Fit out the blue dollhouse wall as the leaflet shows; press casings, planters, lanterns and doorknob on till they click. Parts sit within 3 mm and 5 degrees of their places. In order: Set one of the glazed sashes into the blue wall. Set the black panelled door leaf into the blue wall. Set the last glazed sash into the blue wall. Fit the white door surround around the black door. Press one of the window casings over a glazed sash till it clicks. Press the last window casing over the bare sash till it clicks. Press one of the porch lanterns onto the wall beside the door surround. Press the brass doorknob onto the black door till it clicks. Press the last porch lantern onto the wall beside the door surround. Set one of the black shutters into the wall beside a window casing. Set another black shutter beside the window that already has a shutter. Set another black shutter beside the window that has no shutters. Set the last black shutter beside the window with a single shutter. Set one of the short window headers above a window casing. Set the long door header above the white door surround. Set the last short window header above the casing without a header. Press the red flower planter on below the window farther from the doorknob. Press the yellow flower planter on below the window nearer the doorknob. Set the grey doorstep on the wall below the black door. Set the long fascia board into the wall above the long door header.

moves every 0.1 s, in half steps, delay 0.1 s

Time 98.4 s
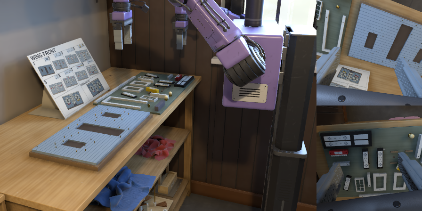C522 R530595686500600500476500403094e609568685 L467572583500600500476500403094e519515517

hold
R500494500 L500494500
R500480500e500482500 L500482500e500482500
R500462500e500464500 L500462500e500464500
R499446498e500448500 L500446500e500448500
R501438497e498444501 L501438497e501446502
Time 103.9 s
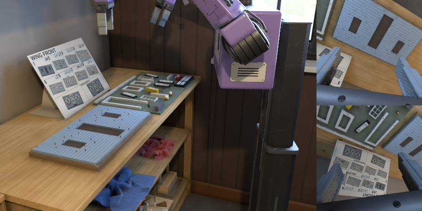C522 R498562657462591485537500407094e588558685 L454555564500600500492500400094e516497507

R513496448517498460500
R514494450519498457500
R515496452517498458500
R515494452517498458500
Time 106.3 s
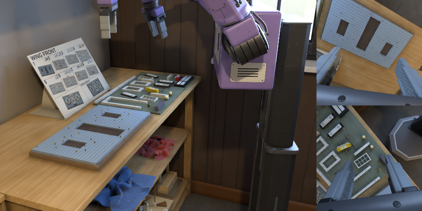C522 R502572632525594522566500425054e548526678 L460555546500600500492500400094e522490493

R487546507494456506500 L525500421
R487546507494456506500 L527500420
R487546507493456505500 L527500420e531494434
R487544507493456505500 L527500420
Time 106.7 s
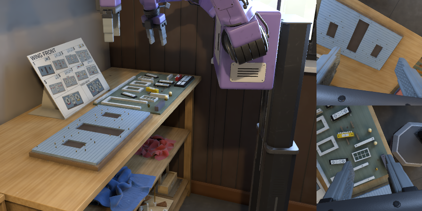C522 R500581633516596524584500445054e549530680 L464555532500600500492500400094e528488481

R489544506492456503500 L525498421
R489544504493456505500 L525500421e530510430
R489546504492456503500 L527500420e523524415
R489546504492456503500 L527500420e516538403
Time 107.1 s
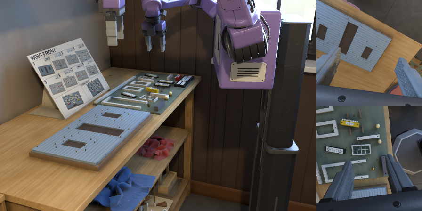C522 R498590635506597522596500473054e552535683 L469555516500600500492500400094e535489465

R489546504494456502500 L526498418e514548402
R489546504494454502500 L524500419e515556405
R489546504492456501500 L524500419e514564410
R489546506491456499500 L525500421e517570416
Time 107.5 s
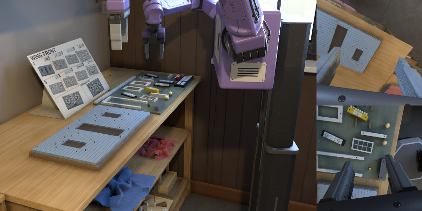C522 R496597635501598520600500497054e554538684 L473555504500600501492501400094e537495452

R489544504491456499500 L525498421e516574420
R491546503494456500500 L524500424e517574428
R491546503494456500500 L521500433e513568442
R491546503493456498500 L517500445e510556458
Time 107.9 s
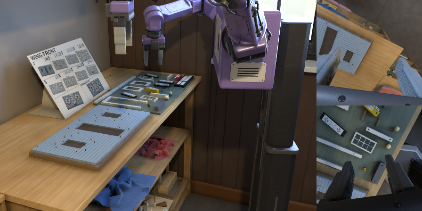C522 R494606636496599514596500527054e557542685 L478555489500600501492501400094e541511434

R491546505492456496500 L509500467e506536476
R491544505492456496500
R491546505493456498500
R491546505493456498500
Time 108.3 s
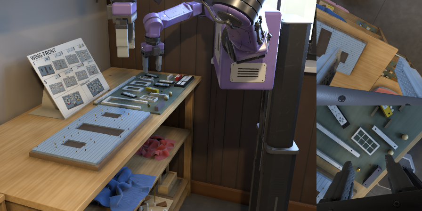C522 R492613637496600509587499549054e558544685 L479555485500600500492500400094e542516431

R493546505494456496500
R493544505494456496500
R492544503494456496500
R493546505494456496500
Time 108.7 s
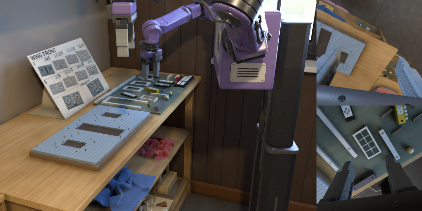C522 R491623637497600503568500573054e557546685 L479555485500600500492500400094e542516431

R491550505496456495500
R492554507496458495500
R489552506496468495500
R491546505497480497500
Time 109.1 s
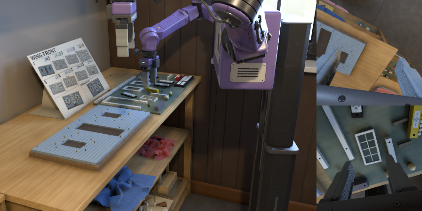C522 R489631638499600501549500587054e554546685 L479555485500600500492500400094e542516431

R495530504
R499514503
hold
hold
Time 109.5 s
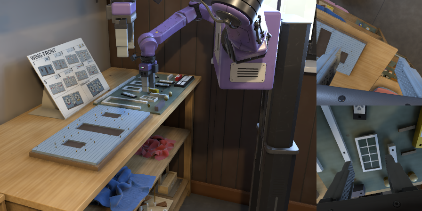C522 R488636639500600500544500590054e551547684 L479555485500600500492500400094e542516431

hold
R500518500
R498536501
R500548500503500501500
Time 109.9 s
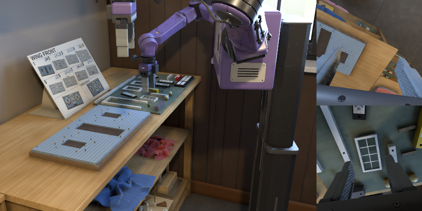C522 R489637639500600500544500590054e551547684 L479555485500600500492500400094e542516431

R500548500
R500540500
R500530500500500500500
R500518500
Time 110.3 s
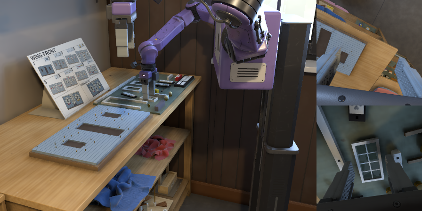C522 R488645639500600501544499590054e547548683 L479555485500600500492500400094e542516431

hold
hold
hold
R500500500500500500460
R500500500500500500460
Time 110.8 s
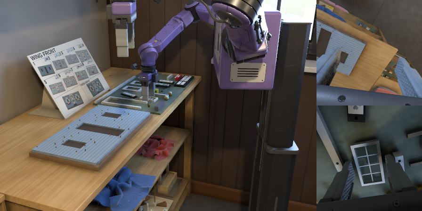C522 R488647639500600501544500590054e546549682 L479555485500600500492500400094e542516431

R500500500500500500460
R500498500500500500490
R500496500500500500490
R500478500500500500490
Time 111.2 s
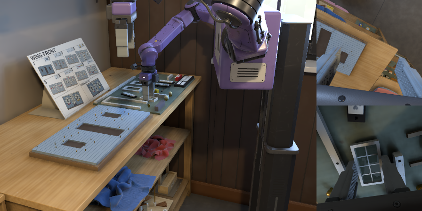C522 R488647639500600501544500590042e546549682 L479555485500600500492500400094e542516431

R499460496
R489440483
R476436462
R457446433498498501500
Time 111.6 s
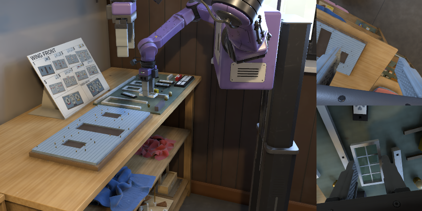C522 R487638637500600500544500590042e547546682 L479555485500600500492500400094e542516431

R441464413497496503500
R434484398497494503500
R431494395496494506500
R431498395496494506500
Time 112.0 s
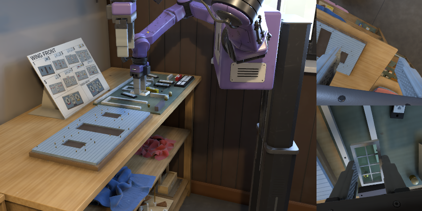C522 R476634620498600499541501591042e531543674 L479555485500600500492500400094e542516432

R433500395496496506500
R433500395496496506500
R432500393496494506500
R431502397496494506500
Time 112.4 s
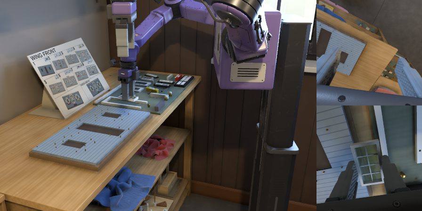C522 R464633602496600497539504592042e517544661 L479555485500600500492500400094e542516432

R435506402495494504500
R444514416
R454522431497498503500
R469532454
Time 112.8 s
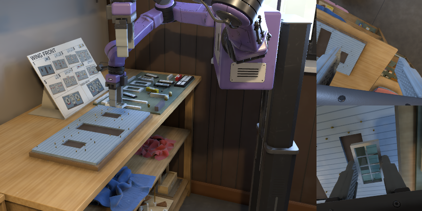C522 R454636586495600495536506593042e507547647 L479555485500600500492500400094e542516432

R480532473
R490524489
hold
hold
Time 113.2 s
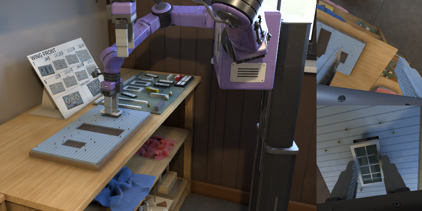C522 R451640582494600495536507593042e506550643 L479555485500600500492500400094e542516432

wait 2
R498504501
R496508501
R496512501
R498512501
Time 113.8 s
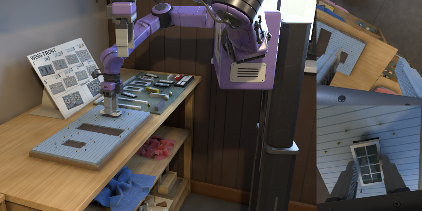C522 R451641583494600495536507593042e505551642 L479555485500600500492500400094e542516431

R503508501
R505504502
R505504502503500497500
R503506501506500494500
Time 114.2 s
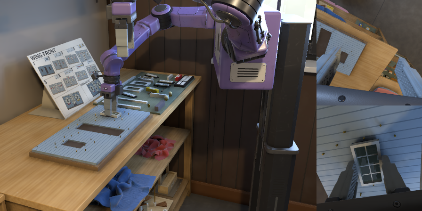C522 R451642583493600495536507593042e505552642 L479555485500600500492500400094e542516431

R503508501509500490500
R500508500509500490500
R498508501506500494500
R497506499
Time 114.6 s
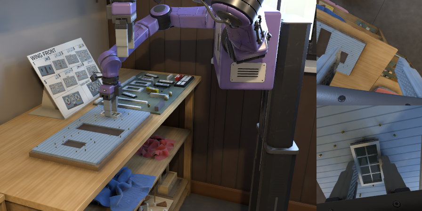C522 R451643583498600499536502593042e504552639 L479555485500600500492500400094e542516431

hold
hold
hold
R498502501500500500532
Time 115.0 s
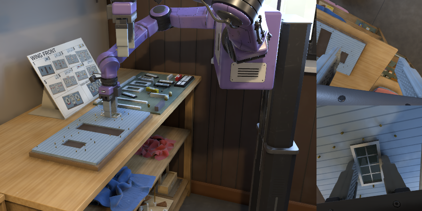C522 R451644583500600500536500593042e503553637 L479555485500600500492500400094e542516432

hold
hold
hold
R500496500
R500476500
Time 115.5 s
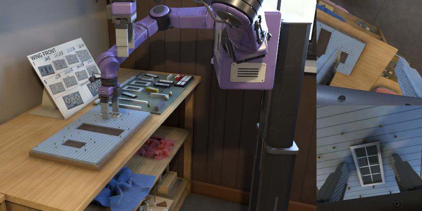C522 R451644583500600500536500593074e503553637 L479555485500600500492500400094e542516431

R505456507
R522450532500504500500
R544460563500508500500
R563476592500518500500
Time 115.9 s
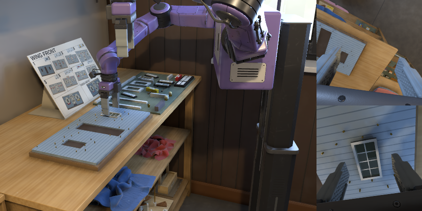C522 R452637585499600500537500593074e506547644 L479555484500600500492500400094e542516431

R571486604500528500500
R574496607499538498500
R576500607499542498500
R576502605499544498500e584502593
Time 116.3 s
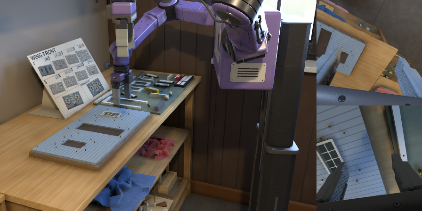C522 R465635603499600500553501585074e518544662 L479555485500600500492500400094e542516431

R576500605501546497500e594506590
R574502605501546497500e599508581
R574502607501546497500
R574502605500546500500
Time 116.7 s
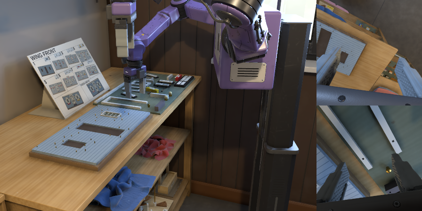C522 R478635621499600500574501567074e535545676 L479555485500600500492500400094e542516431

R576502605499546498500
R574502605500546500500
R574502605501546497500
R574502605501546497500
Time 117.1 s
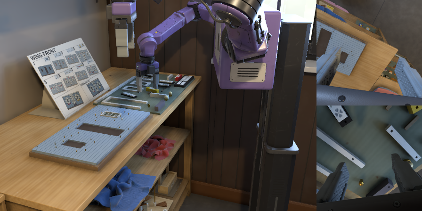C522 R491635640499600500590501545074e558549686 L479555485500600500492500400094e542516431

R574502605501546497500
R574502605502546499500
R574502607502546499500
R574500607501546497500
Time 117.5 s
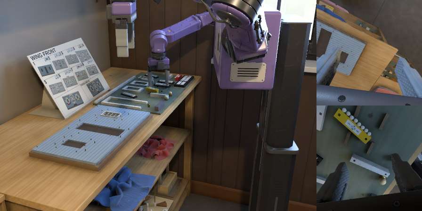C522 R502635656499600500598501522074e576555687 L479555485500600500492500400094e542516431

R574500607501546497500e607528472
R574502607501546497500
R574502607502546499500
R574502607502544499500
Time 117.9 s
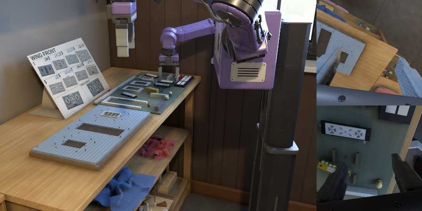C522 R515635674499600500600501494074e596561682 L479555485500600500492500400094e542516431

R573502603502542499500
R566502595501534497500
R557500584499524498500
R547500566
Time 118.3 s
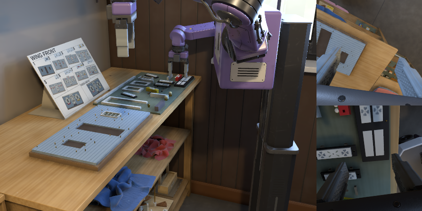C522 R529635694500600500595500467074e610564676 L479555485500600500492500400094e542516431

R535500551502506499500
R521502529502502499500
R509500514
hold
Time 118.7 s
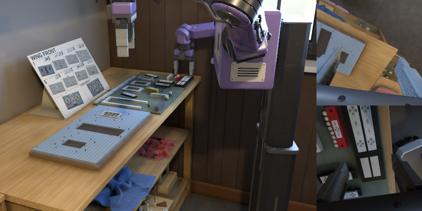C522 R534635702500600500593500464074e612564674 L479555485500600500492500400094e542516431

hold
hold
R497518499
R496536499
R496550499
